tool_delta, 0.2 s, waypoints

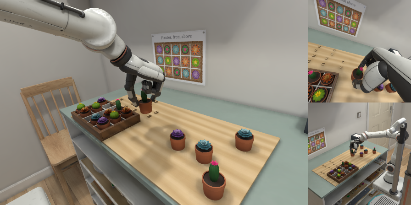R -58 232 590, -11 97 23, 88 -1 47, 28, tips 21 32 176, 21 100 178, 9 63 91, -14 59 82, -31 59 74. Base. Camera 375, -4 39 92, 99 10 0

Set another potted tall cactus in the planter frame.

R536463504501501500485t500506499i501495499m500499501r501499501l501500500 B500500500
